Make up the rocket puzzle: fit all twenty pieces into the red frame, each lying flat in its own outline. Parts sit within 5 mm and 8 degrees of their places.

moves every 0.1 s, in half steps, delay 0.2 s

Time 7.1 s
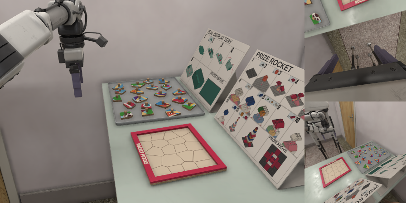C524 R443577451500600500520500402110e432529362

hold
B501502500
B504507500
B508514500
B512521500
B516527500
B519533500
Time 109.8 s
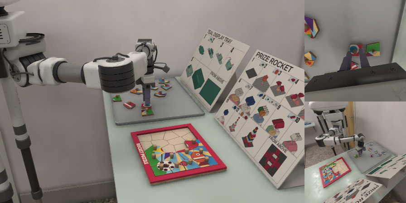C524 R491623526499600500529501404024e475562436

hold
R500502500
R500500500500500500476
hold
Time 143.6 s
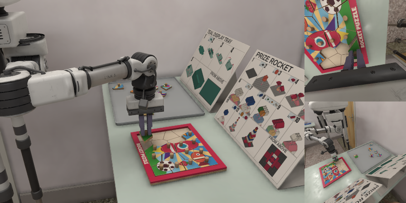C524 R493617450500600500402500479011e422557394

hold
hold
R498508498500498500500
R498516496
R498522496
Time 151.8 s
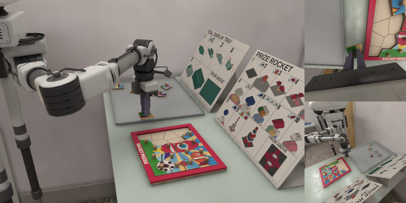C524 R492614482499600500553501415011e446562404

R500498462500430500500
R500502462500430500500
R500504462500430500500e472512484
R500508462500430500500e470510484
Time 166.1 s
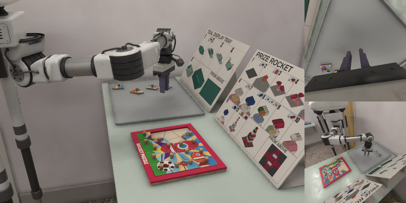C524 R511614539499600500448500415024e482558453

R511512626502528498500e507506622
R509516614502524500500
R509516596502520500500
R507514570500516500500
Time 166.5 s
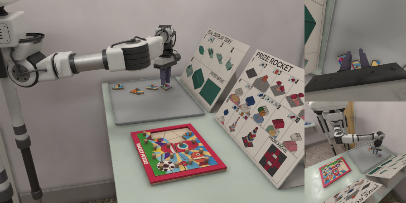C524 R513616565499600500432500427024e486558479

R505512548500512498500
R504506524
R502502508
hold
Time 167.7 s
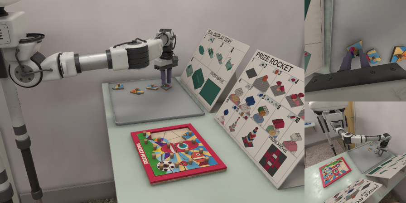C524 R514623582500600501424500435024e485564496

R500504500
hold
R500500500500500500476
hold
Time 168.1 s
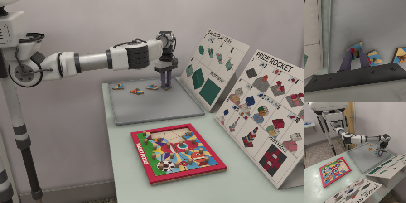C524 R514625582500600501424500435024e485564496

hold
hold
hold
hold
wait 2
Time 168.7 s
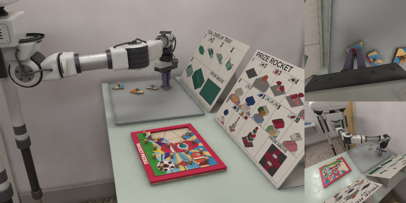C524 R514625582500600501424500435011e485564496

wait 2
R500480500
R500458498500498500500
R498448486500492500500
R496458470498482502500
R497470448498470502500
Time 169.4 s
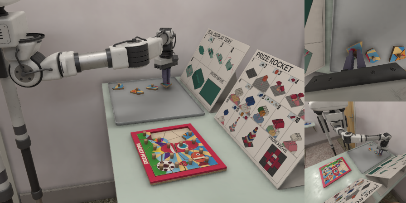C524 R514620582500600501424501435011e485562495

R495480428500456500500e507484424
R491488404500444500500
R489492390500434502500
R489498384500430502500e493502384
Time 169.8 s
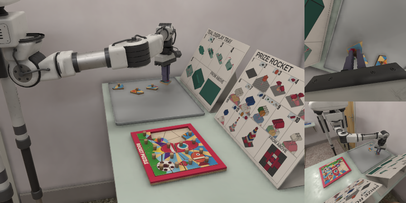C524 R513614570500600501442501419011e486559486

R489500382500430502500
R489500382498430500500
R489500382498428500500e473508392
R489502382498428502500e467506396
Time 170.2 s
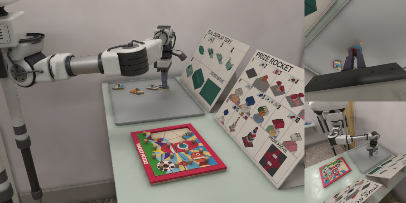C524 R511614547499600501486501401011e484559463

R487500382500430502500e459506396
R489500384500430502500e453506399
R489500382500428500500
R489500382498428500500
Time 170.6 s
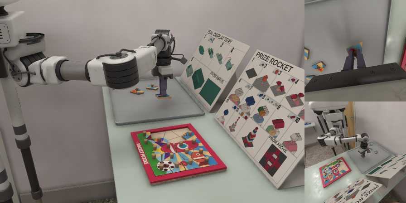C524 R508614524499600501534501406011e478560441

R489500382498430500500
R489502384498430500500e433508417
R489504384500428500500e429510423
R489506382500428500500e421512423
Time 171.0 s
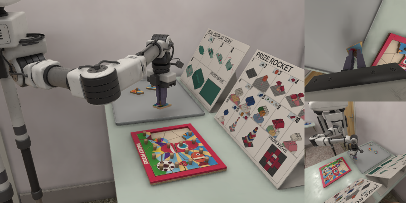C524 R506614500499600500574501433011e466563422

R489510384500430500500e423520433
R491512396498436500500e429512445
R491514414498446500500
R495512436498460500500
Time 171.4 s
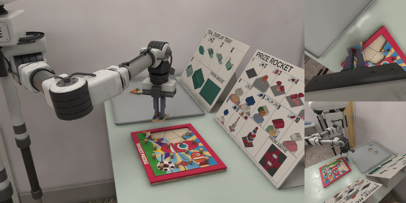C524 R504615477500600501597500476011e450566407

R496506456500472500500
R498504476
hold
R500500500
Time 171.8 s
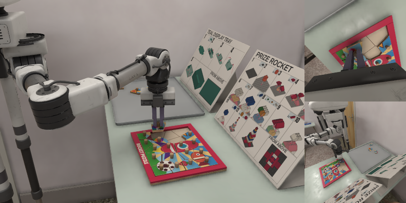C524 R503617465500600500600500501011e441568401

hold
R500500502500498500500
hold
hold
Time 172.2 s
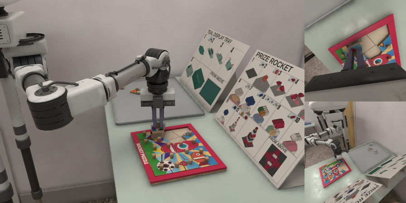C524 R503617465500600500600500502011e440568400

hold
R498508500
R498514502500502502500
R498522502
R500522500
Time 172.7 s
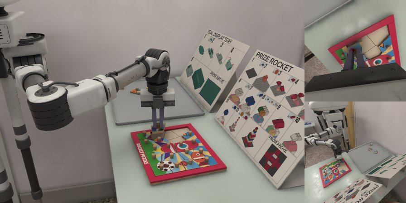C524 R503618465500600500600500502011e440569400

R500522500
R500520500
R498516502
R496510500
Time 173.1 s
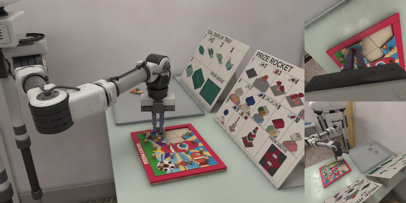C524 R503622465499600500600501502011e440571400

hold
hold
hold
R500502500500500500513
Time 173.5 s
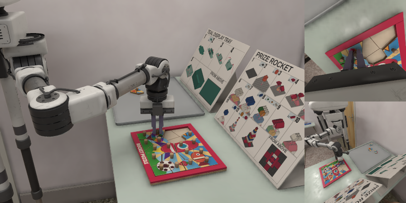C524 R502624465499600500600501502011e439572400

hold
hold
hold
hold
hold
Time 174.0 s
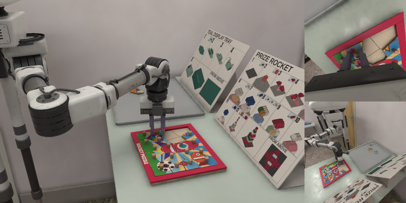C524 R502624465499600500600501502024e439573400

R500480500
R500462502e502474500
R496454516500506500500
R492462534500516500500
R487472560500530500500
R483480580500542500500
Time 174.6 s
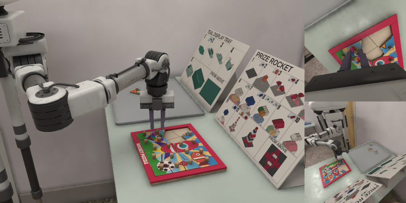C524 R502618466499600500600501500024e440569400

R477488606500552500500e560480541
R473494622500562500500e569476553
R471498630500566500500e577476567
R471500630500568500500e579486577
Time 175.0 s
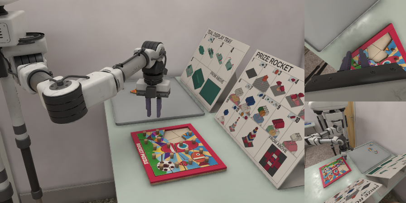C524 R499614481499600500597501474024e449566406

R471498630502568500500e577482587
R471500630502568500500e573484593
R471500630502566500500e569484603
R471500630500566500500e565484613
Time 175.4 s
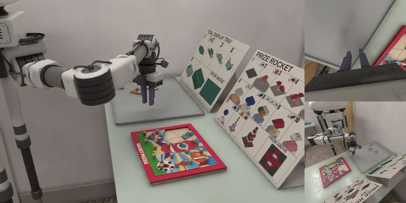C524 R493614507499600500575500434024e465561421

R471502630500568500500e557482617
R471506630502568500500e549490623
R471510630502568500500e539490620
R473512628502566500500
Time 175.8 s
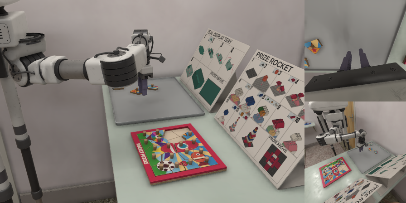C524 R487614533499600500538500408024e478558443

R475514616500560500500
R479516598500550498500
R483516570500538498500
R489512548502526500500e501498548
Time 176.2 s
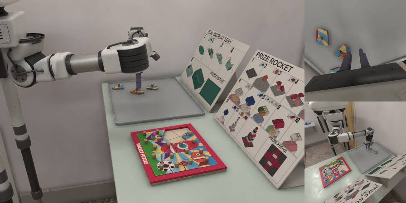C524 R482616558499600500495500400024e485557467

R496504524502514500500e500496522
hold
R500500500
hold
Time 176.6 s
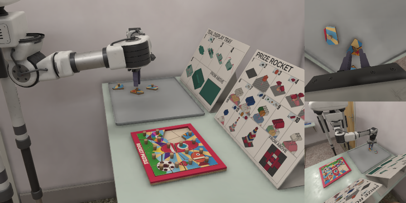C524 R479618569499600500475500403024e486557478

hold
R500512498500498500500
R500522498
R500528498
R502526500
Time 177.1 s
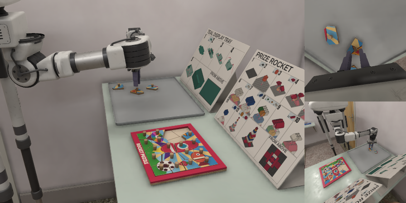C524 R479619569500600500475500403024e486557478

R500522500
R500516500
hold
R500502500
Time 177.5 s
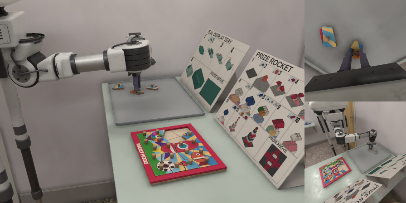C524 R479624569500600500475500403024e486560478

hold
R500500500500500500476
hold
hold
hold
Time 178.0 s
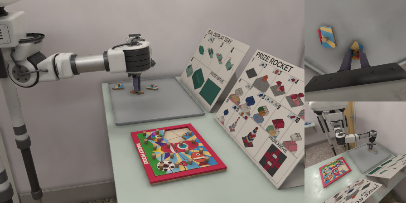C524 R479625569500600500475500403024e486561478

hold
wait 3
R500478500
R502458498500498500500
R506450486500494500500e496468486
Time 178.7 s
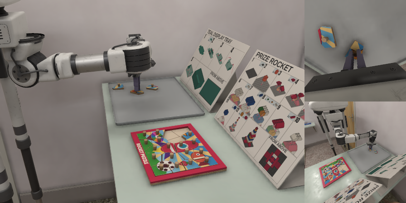C524 R479625569500600500475500403011e486561478

R514458468500488500500
R525470444500480500500
R535480424500470500500
R545488402500462500500
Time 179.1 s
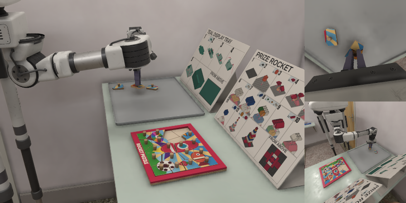C524 R481616565500600500481500402011e485556475

R553494387500456500500e479506392
R555498377498454500500e471504388
R555500377498452500500e465506394
R555500379498452500500e459510396
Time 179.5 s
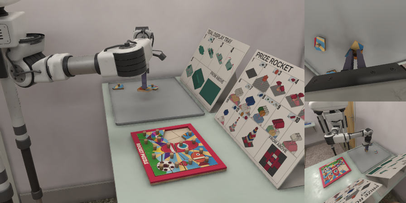C524 R490614545500600501508501400011e483557457

R557500379500452500500e455514403
R557500377500452500500e451512409
R555500377498452500500e451514419
R555500377498452500500e451508429
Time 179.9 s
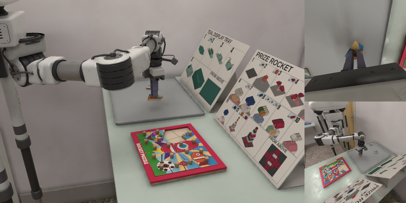C524 R501614520500600501540501408011e475559436

R555504379498452500500e451510435
R555508377500452500500e453512443
R555510381500452500500e457512452
R549510391500456500500
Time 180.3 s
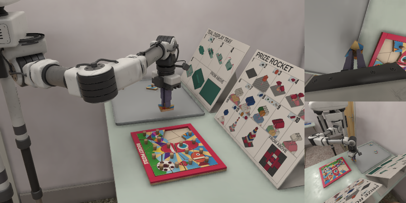C524 R512614496500600501567501426011e464561421

R543512408498464498500
R531510432498474498500
R521508454498482500500
R510504478500490500500
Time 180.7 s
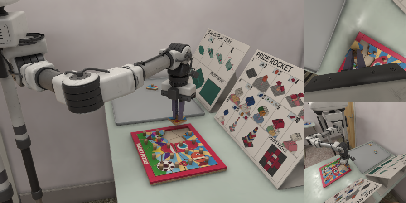C524 R522616475500600501585501447011e457564412

R504502492
hold
hold
hold
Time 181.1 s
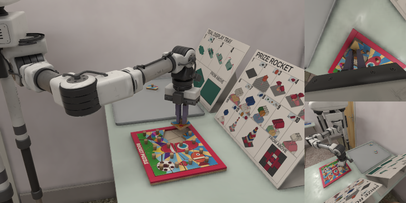C524 R523617471500600501588501453011e455565411

R500508502
R500516502
R500522502e500504500
R500522502
R500522500
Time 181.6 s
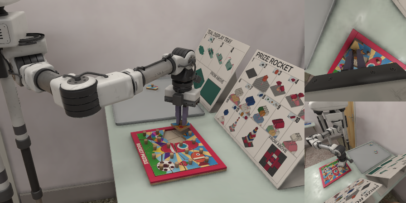C524 R523619471500600501588501452011e455566411

R500520500
R502514502
R504510504
hold
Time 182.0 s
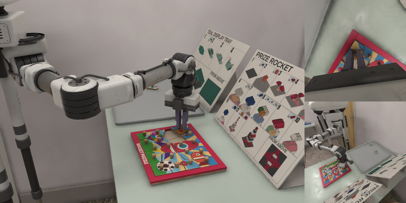C524 R523623471500600501588501452011e455568411

hold
hold
R500502500500498500513
hold
hold
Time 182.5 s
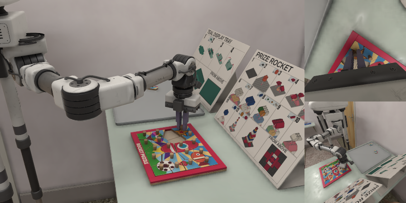C524 R524624471500600501588501452011e456568411

hold
hold
hold
hold
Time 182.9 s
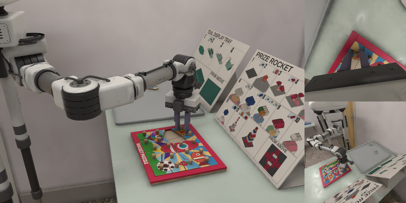C524 R524625471500600501588501453024e456569411

hold
R500480500
R500460502
R492452514500502500500
R482460530e508474508
R469472552500502500500e510480510
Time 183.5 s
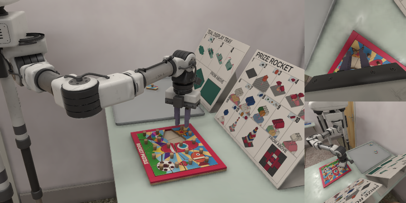C524 R524620472500600501588501453024e456567411

R459480570500504500500e516484516
R445490591500504500500e524490524
R437494605500506500500e534490536
R431498613500506500500e538494540
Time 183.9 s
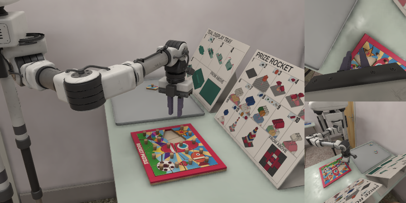C524 R517614483500600500587501451024e458563413

R431500613500506500500e543498550
R431500613500504500500e547494561
R431500615500504500500e549490569
R431500613502506500500e547492573
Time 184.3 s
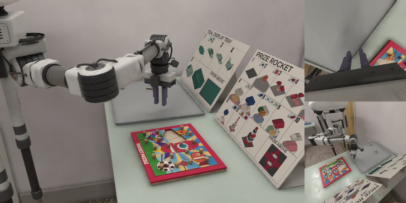C524 R504614505500600500585500448024e465561421

R431500613502506500500e547494581
R431500613500506502500e547494591
R431500613500506502500e545492605
R433500613500506500500e539492606
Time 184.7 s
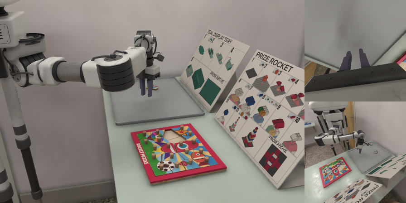C524 R490614528500600500583500444024e475560436

R433500613502506500500e531490612
R431502613
R431504613500506500500
R431508613500506500500
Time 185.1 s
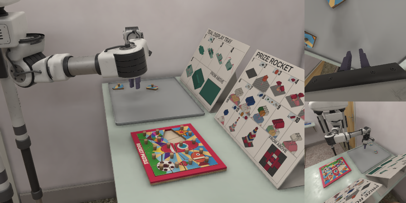C524 R476614550500600500581500441024e483558457

R433512611502506500500e503502622
R439516599502504500500e495500610
R449516583502504500500e491504592
R463516564e489508572
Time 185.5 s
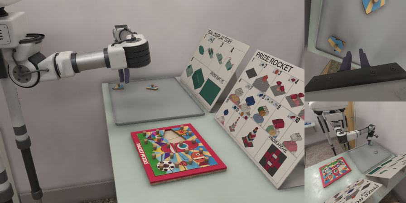C524 R463616573500600499578500438024e486558482

R476512544500502500500
R486506522
hold
hold
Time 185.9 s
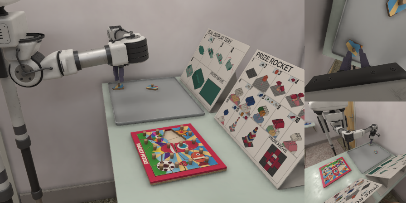C524 R456619585500600499577499436024e484559498

hold
R500510500502498500500
R500520498
R500528498
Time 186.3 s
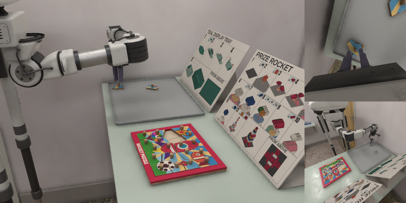C524 R455619585500600499577500437024e484559499

R502526500502500500500
R502522500
R500514500
R500508500
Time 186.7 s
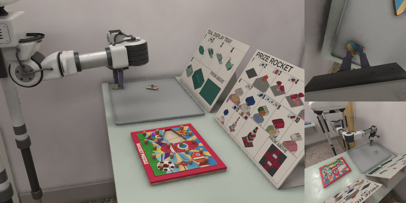C524 R456624585500600501578501437024e484562498

hold
hold
R500498500500500500476
hold
hold
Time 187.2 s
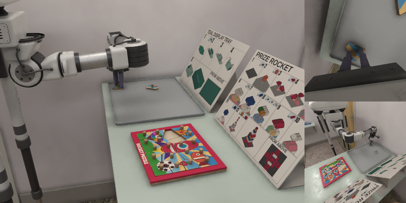C524 R456625585500600501578501437024e484563498

hold
hold
hold
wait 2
R500480500
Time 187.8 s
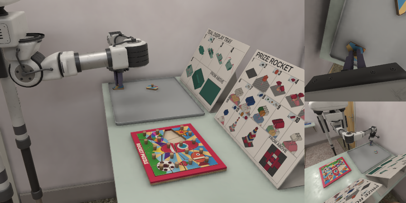C524 R455625585500600501578501437011e484563498

R502460498e498472498
R508450486
R514458470500498500500
R525470446500494502500
R535478424498492502500
